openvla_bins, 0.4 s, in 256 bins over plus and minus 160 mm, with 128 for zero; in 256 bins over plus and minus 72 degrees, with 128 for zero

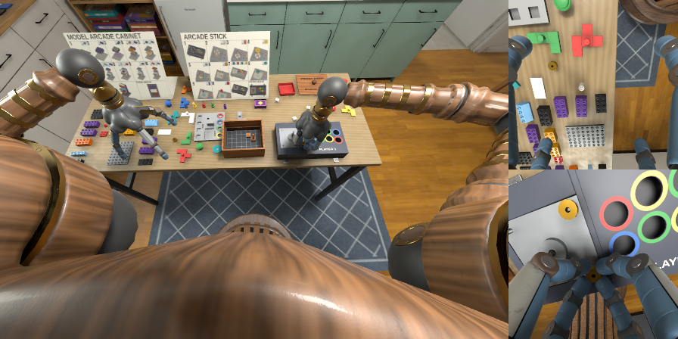R 222 -120 764, -3 39 92, 46 82 -33, 17, tips 0 -18 177, 18 0 177, 0 18 177, -18 0 177. L -410 -123 661, 0 41 91, 69 66 -30, 195, tips 0 110 179, 110 0 179, 0 -110 179, -110 0 179. Base. Camera 1521, 0 -41 -91

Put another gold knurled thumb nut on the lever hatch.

128 129 130 128 129 130 3 128 128 128 128 128 128 128 128 128 128 128 128 128 128 128 128 128 128 255 128 128 128 128 128 128 128 128 128 128 128 128 128 128 128
